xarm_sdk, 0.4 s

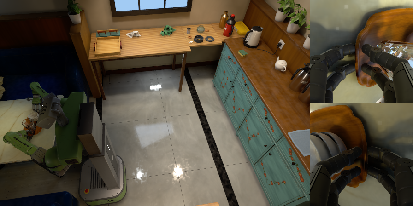R 516 -521 773, 13 57 -81, -4 -81 -58, 7, tips 19 -6 147, 18 17 147, -18 17 146, -18 -8 146. L 539 -270 772, -2 -57 -82, -4 -82 57, 9, tips 18 8 146, 18 -17 146, -18 -17 147, -18 8 147. Base. Camera -444 775 2312, -9 -63 -77, -99 14 0
right.set_servo_cartesian([516.5, -520.6, 772.8, -144.5, -5.0, -6.3])
right.set_gripper_position(50)
right.move_thumb(18.8, -6.4, 146.5)
right.move_index(18.4, 17.0, 147.1)
right.move_middle(-18.4, 16.5, 145.6)
right.move_ring(-18.4, -8.3, 146.4)
left.set_servo_cartesian([538.8, -270.3, 771.9, 144.9, -0.3, -2.5])
left.set_gripper_position(59)
left.move_thumb(18.4, 7.7, 146.4)
left.move_index(18.4, -17.1, 146.5)
left.move_middle(-18.4, -16.7, 146.5)
left.move_ring(-18.4, 7.5, 146.9)
base.move(0.0, 0.0, 0.0)

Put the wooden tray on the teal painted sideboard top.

right.set_servo_cartesian([516.4, -518.7, 769.6, -144.0, -4.9, -6.4])
right.set_gripper_position(0)
right.move_thumb(18.8, 7.3, 139.5)
right.move_index(18.4, -6.0, 137.1)
right.move_middle(-18.4, -2.4, 138.6)
right.move_ring(-18.4, 11.9, 136.5)
left.set_servo_cartesian([538.2, -272.9, 769.4, 144.6, -0.2, -2.5])
left.set_gripper_position(0)
left.move_thumb(18.4, -9.5, 137.2)
left.move_index(18.4, 9.1, 134.4)
left.move_middle(-18.4, 9.6, 134.5)
left.move_ring(-18.4, -17.3, 132.5)
base.move(0.1, 0.1, 0.0)
